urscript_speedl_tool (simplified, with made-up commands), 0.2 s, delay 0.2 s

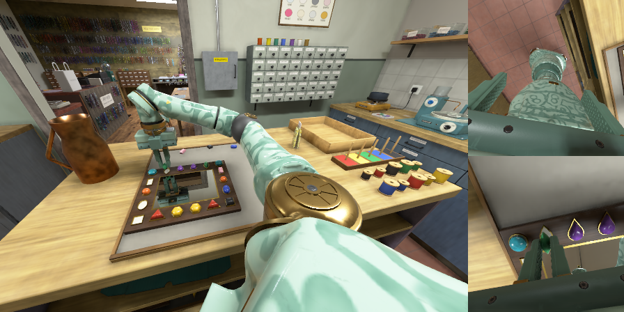R -242 306 450, 0 100 0, 97 0 25, 14. L -294 35 -66, 0 100 0, 38 0 92, 110. Base. Head -68 32. Camera 1427, 0 52 85, 100 0 0

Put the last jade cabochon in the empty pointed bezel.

right: speedl(in_tool([0.001, 0.001, 0.035, 0.00, 0.00, 0.00]), a=5)
right: rq_move(255)
left: speedl(in_tool([0.000, 0.000, 0.000, 0.00, 0.00, 0.00]), a=5)
left: rq_move(0)
set_base([0.000, 0.000, 0.00])
set_head([0.00, 0.00])
